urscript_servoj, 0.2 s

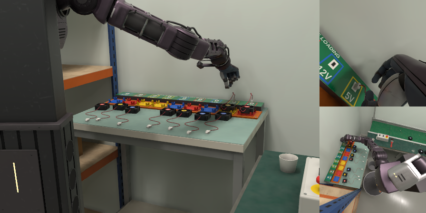R joints 5 62 0 64 45 -42 4, 430 -632 88, -2 -25 -97, 92 -39 8, 8, tips 15 24 90, 15 54 92, 5 36 63, -8 34 56, -18 33 50. Torso joints 731. Base. Camera -962 -442 379, 97 7 -25, 6 -100 -3
servoj([0.0932, 1.0832, 0.0030, 1.1214, 0.7898, -0.7344, 0.0775])
rq_move(229)
set_thumb([0.015, 0.024, 0.090])
set_index([0.015, 0.054, 0.092])
set_middle([0.005, 0.036, 0.063])
set_ring([-0.008, 0.034, 0.056])
set_little([-0.018, 0.033, 0.050])
set_torso([0.731])
set_base([0.000, 0.000, 0.0000])

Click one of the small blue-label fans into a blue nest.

servoj([-0.2352, 1.1701, 0.2249, 1.2825, 1.0828, -0.7615, 0.0557])
set_thumb([0.015, 0.025, 0.090])
set_ring([-0.008, 0.034, 0.055])
set_little([-0.018, 0.033, 0.049])
set_base([0.000, 0.000, 0.0001])
